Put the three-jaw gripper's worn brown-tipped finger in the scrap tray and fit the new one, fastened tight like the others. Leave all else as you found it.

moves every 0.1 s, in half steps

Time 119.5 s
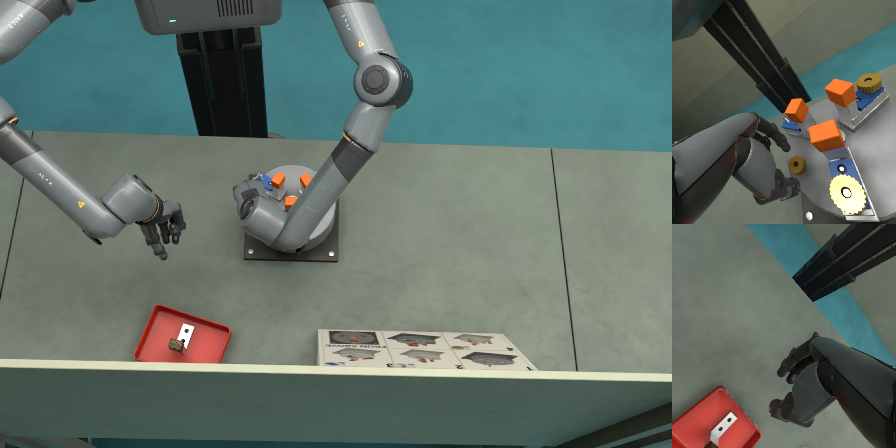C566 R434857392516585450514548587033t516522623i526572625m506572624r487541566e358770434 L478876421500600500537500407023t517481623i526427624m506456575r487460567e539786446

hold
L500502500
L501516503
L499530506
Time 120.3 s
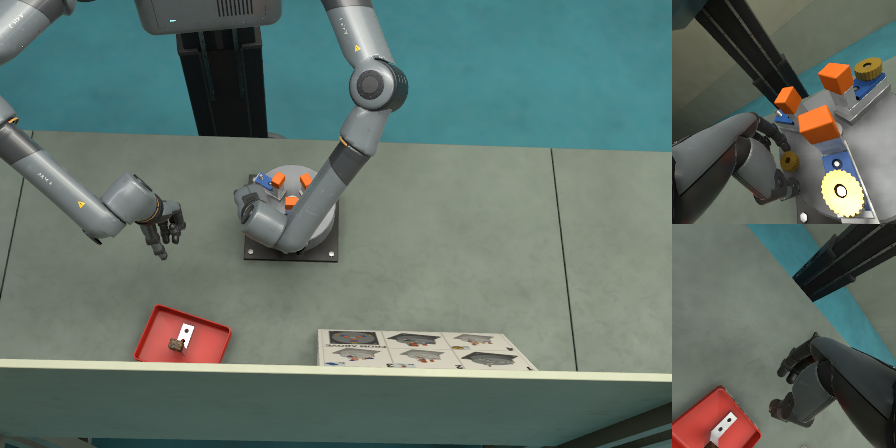C566 R434857392516585450514548587033t516522623i526572625m506572624r487541566e358770434 L478883422500600500536500407023t517481623i526427624m506456575r487460567e537790446

hold
hold
L503498499
L504496500
hold
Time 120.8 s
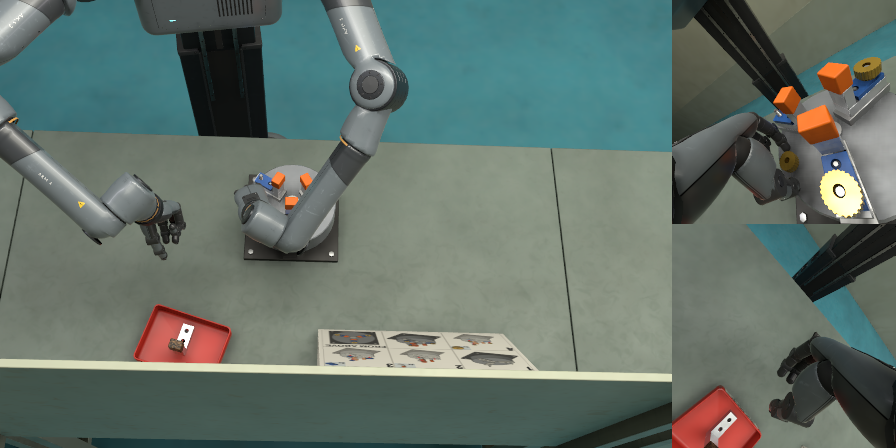C566 R434857392516585450514548587033t516522623i526572625m506572624r487541566e358770434 L478883422500600500536500407023t517481623i526427624m506456575r487460567e537790446

hold
hold
Lt500495500i500503500
hold
Li500503500
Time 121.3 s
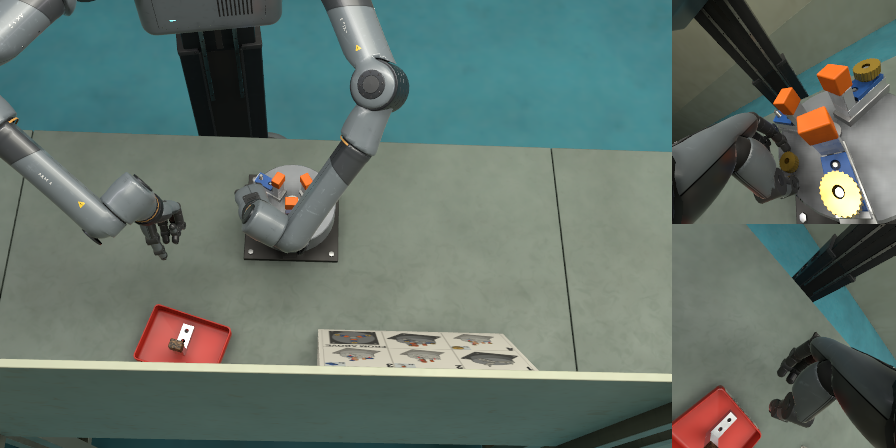C566 R434857392516585450514548587033t516522623i526572625m506572624r487541566e358770434 L478882422500600500536500407019t517478623i526429624m506456575r487460567e537789446

Lt500496500i500503500
Li500503500
Lt500496500i500503500
Lt500496500i500503500
